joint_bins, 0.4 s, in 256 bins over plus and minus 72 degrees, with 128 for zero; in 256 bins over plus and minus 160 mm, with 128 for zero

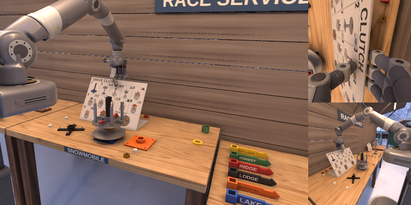R joints 2 52 22 68 -41 75 -8, 736 126 250, 0 0 -100, 99 15 0, 3, tips 0 -18 176, 30 10 178, 0 8 178, -30 9 178. Torso joints 874. Base. Camera -293 -740 496, 84 48 -27, 50 -86 5

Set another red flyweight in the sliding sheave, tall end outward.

133 119 132 143 128 123 133 0 128 135 125 128 123 127 128 124 126 128 125 127 129 128 128 128
